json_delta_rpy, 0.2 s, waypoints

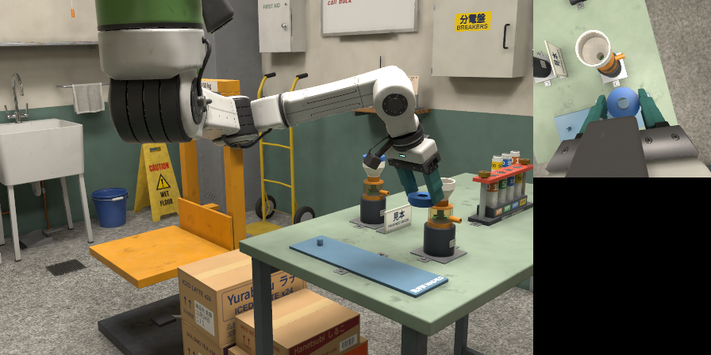R 891 63 1029, 43 5 -90, 11 -99 0, 56. Camera 126 -744 1326, 44 87 -23, 89 -45 -3

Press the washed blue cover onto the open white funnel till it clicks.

{"arm": {"position": {"x": 40.6, "y": 18.8, "z": 27.5}, "rotation": {"roll": 0.0, "pitch": -0.2, "yaw": 0.0}, "grip": 0.49}}
